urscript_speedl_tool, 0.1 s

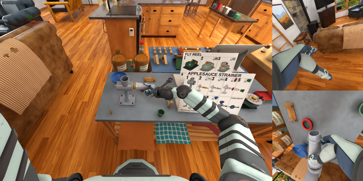R 57 511 462, -67 1 74, 0 100 -1, 35, tips 13 16 104, 20 62 105, 6 64 105, -8 37 47. L -444 108 275, -28 87 40, 82 0 57, 81, tips 13 10 103, 18 -89 104, 3 -89 105, -11 -90 102. Base. Head 0 50. Camera 679, 0 77 64, 100 0 0

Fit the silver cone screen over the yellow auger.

speedl(in_tool([-0.038, -0.006, 0.034, 0.00, 0.00, 0.00]), a=5) # right
rq_move(193) # right
set_thumb([0.000, 0.000, 0.000]) # right
set_index([0.000, 0.000, 0.000]) # right
set_middle([0.000, 0.000, 0.000]) # right
set_ring([0.000, 0.000, 0.000]) # right
speedl(in_tool([0.000, 0.000, 0.000, 0.00, 0.00, 0.00]), a=5) # left
rq_move(0) # left
set_thumb([0.000, 0.000, 0.000]) # left
set_index([0.000, 0.000, 0.000]) # left
set_middle([0.000, 0.000, 0.000]) # left
set_ring([0.000, 0.000, 0.000]) # left
set_base([0.000, 0.000, 0.00])
set_head([0.00, 0.00])
